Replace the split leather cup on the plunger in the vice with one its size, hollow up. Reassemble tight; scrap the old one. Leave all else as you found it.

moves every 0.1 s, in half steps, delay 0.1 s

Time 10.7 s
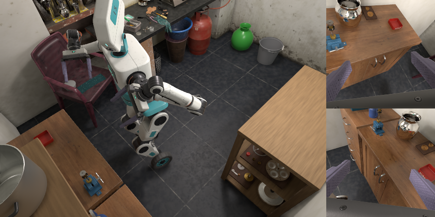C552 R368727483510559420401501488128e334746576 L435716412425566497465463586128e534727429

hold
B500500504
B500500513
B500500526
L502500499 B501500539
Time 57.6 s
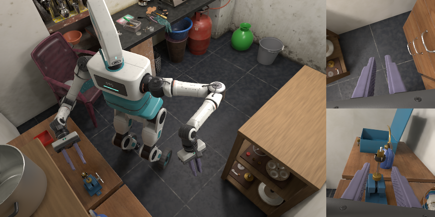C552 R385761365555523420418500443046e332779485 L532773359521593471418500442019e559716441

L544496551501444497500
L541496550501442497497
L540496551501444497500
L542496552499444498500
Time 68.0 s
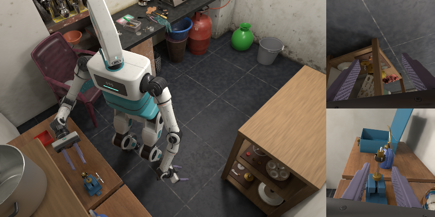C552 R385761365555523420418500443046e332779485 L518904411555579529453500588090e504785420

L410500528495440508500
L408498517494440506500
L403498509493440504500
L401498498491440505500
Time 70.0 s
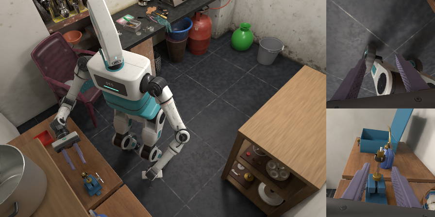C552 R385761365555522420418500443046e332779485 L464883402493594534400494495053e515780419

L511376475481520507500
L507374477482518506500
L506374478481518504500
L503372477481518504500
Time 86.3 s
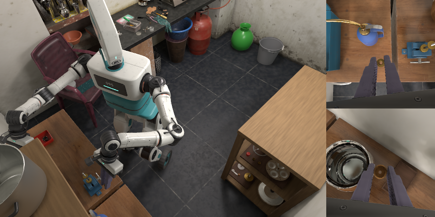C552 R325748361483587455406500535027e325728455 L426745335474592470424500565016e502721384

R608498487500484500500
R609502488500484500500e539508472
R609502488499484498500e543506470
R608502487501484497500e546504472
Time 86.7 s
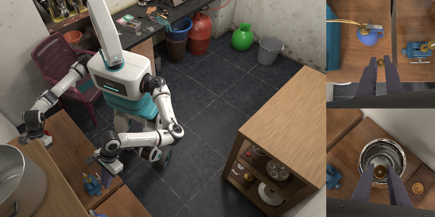C552 R348747358488587453403499523027e332728450 L426745335474592470424500565016e502721384

R607502488502482499500
R608506489500480500500
R607506488499476498500
R607508488499474498500
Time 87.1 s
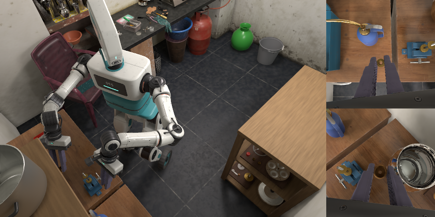C552 R372748355495587452400500509027e342728444 L426745335474592470424500565016e502721384

R601510489500474500500
R582510493500478500500
R560506495499484498500
R530502496499490498500
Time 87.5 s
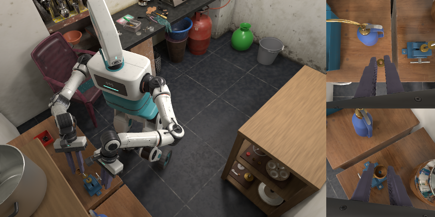C552 R392750353504588452400500492027e352727440 L426745335474592470424500565016e502721384

hold
R500500500
hold
hold
R498506501
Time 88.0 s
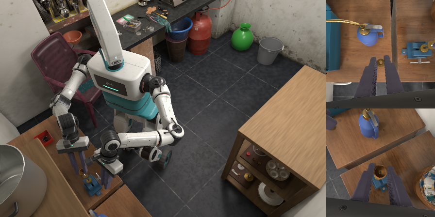C552 R394750353506587452401500489027e353727440 L426745335474592470424500565016e502721384

R498512504
R497516502
R498520501
R500526500
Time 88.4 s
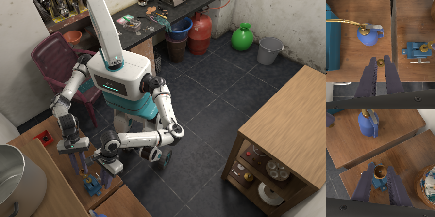C552 R394753353506587452401500489027e352729440 L426745335474592470424500565016e502721384

R500532500
R500534500
R500528500e504526502
R500516500e503514501
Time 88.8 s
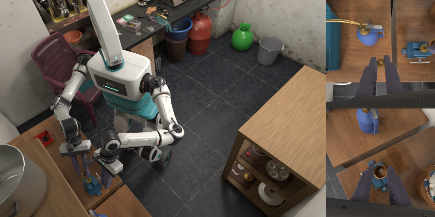C552 R394759353506587452401500489027e351733441 L426745335474592470424500565016e502721384

Re500502500
hold
R500502500
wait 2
R500502500500500500515
hold
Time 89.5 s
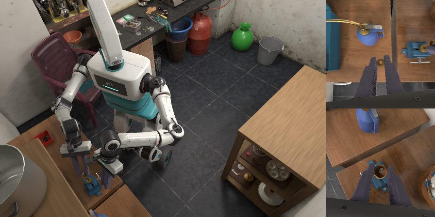C552 R394760353506587451401500489027e352735441 L426744335474592470424500565016e502721384

hold
hold
hold
hold
R500488504
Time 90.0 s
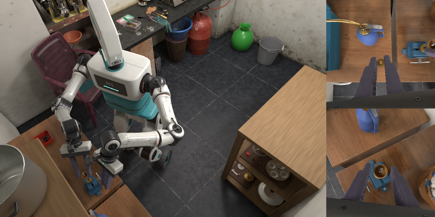C552 R394761353506587451401500489042e352735441 L426745335474592470424500565016e502721384

R499466514
R495450526 L488500507
R487442538500502500500 L466500518
R478450553498504501504 L446500530
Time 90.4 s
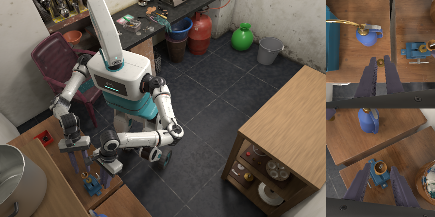C552 R393753357506587451401500489042e350733441 L424745336474592470424500565016e501721383

R467466571496506500500e442490523 L434500537
R458482583497508499508e415484541 L428500540
R453488589497508499500e409468550 L426502539
R453492589497508499500e409460559 L427502541
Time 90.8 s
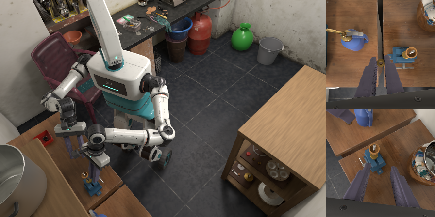C552 R386746373503585448400500494049e338730447 L410745344474592470424500565016e492720382

R454494588497510499500e418460562 L428502540
R462494576498508501500e435464555 L437502535
R472496559500506500500e456478543 L456510524
R484498535e478492525 L477510512
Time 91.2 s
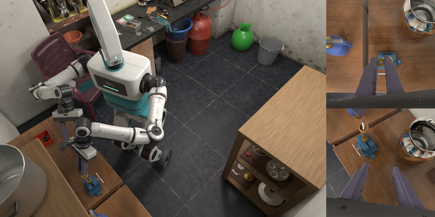C552 R377744390499584445400499500050e320722459 L395745352474592470424500565016e479719382

Re492496510 L491506505
R499500503
hold
hold
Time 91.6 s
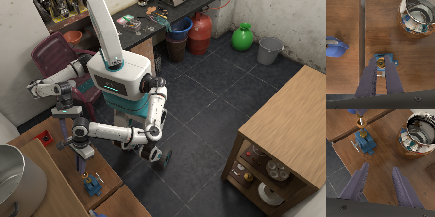C552 R375744393499584446400500501050e317721463 L393747353474592470424500565016e477719382

L499506498
L499512498
L499516498
L500518500
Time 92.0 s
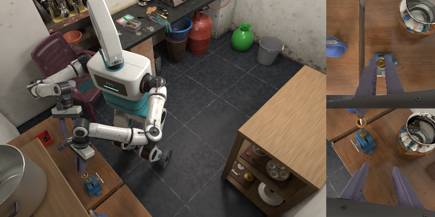C552 R375744393499584446400500501050e317721463 L393748353474592470424500565016e477720382

L500524500
L500530500
L502530499
L502526499
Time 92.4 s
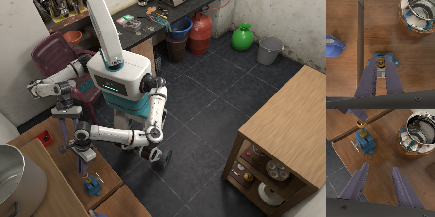C552 R375744393499584446400500501050e317721463 L393754353474592470424500565016e478723382

L501516502
hold
hold
hold
L500502500500500500514
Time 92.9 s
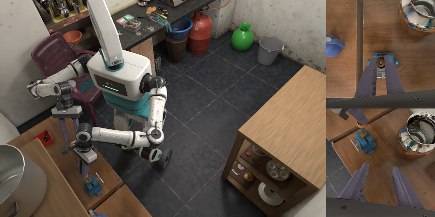C552 R375744393499584446400500501050e317721463 L393757353474592470424500565016e479724382

hold
hold
hold
hold
hold
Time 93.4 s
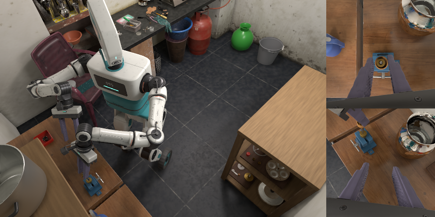C552 R375744393499584446400500501050e317721463 L393757353474592470424500565030e479725382

L500486500
L501466502
L515454517500500500530
L535458544e532476499
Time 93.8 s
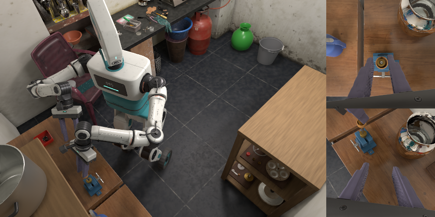C552 R375744393499584446400500501050e317721463 L394752354474592470424500565030e479723382

L546468554e547472500
L541478545e540474502
L526488529e524482502
L513496513
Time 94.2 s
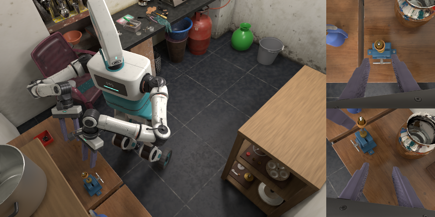C552 R375744393499584446400500501050e317721463 L402746363474591469424500565057e487717382

hold
hold
hold
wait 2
B498500500
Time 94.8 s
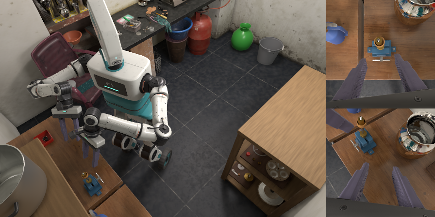C552 R375744393499584446400500501050e317721463 L403745364474592470424500565060e488717382

B491500500
B480500500
B470500500
R502498503 B461500500
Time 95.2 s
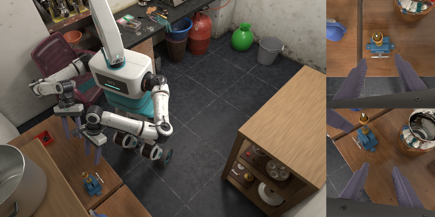C552 R378744398499584446400500501050e319721466 L405746369474592470424500565060e490717385

B452500500
B445500501
B440500501
B436500500
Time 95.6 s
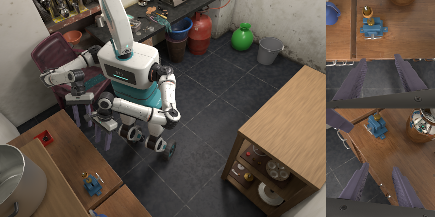C552 R388744418499584446400500501050e328721484 L415746389474592470424500565060e499717403

B434500500
B433500500
B434500500
B436500500
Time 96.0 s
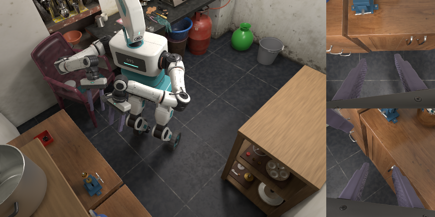C552 R401744444499584446400500501050e341721510 L429745415474592470424500565060e512717429

B440500501
B445500501
B452500500
B460500500
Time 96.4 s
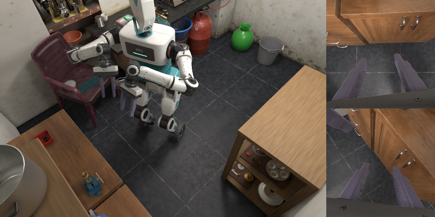C552 R413744467499584446400500501050e353721533 L441745438474592470424500565060e524717453

B469500500
B478500500
B489500500
B496500503
